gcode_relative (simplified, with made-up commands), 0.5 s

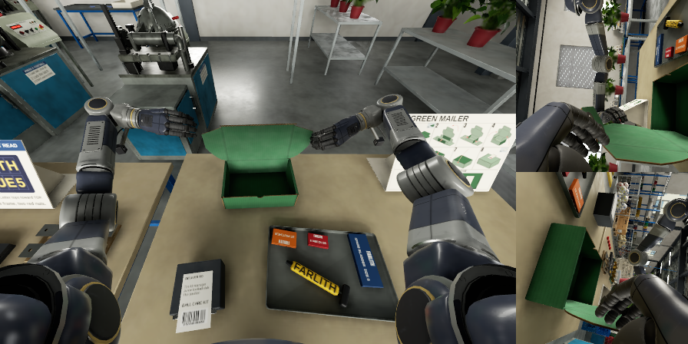R 618 -225 954, 44 70 -57, -83 55 4, 40, tips 15 19 125, 21 74 125, 4 75 126, -13 74 122, -27 76 109. L 584 233 1017, 44 -71 -55, 61 69 -39, 39, tips 15 -20 124, 21 -74 126, 4 -74 126, -13 -75 122, -27 -77 109. Base. Head 0 50. Camera 113 1 1377, 64 0 -77, 0 -100 0

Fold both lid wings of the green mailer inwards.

T1 G91 G1 X-0.1 Y-0.6 Z-0.1 A-0.1 B0.0 C0.3 S40.4
T2 G91 G1 X11.5 Y-0.3 Z-61.3 A13.5 B-14.3 C-10.4 S39.6
